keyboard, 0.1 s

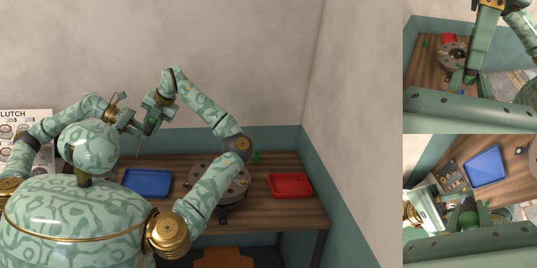R -161 689 1087, -40 91 12, 88 42 -24, 29. L -175 723 1091, 88 42 -24, -27 1 -96, 28. Base. Camera 991, 1 55 84, 100 -2 0

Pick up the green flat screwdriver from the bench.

R> x10 L> z24
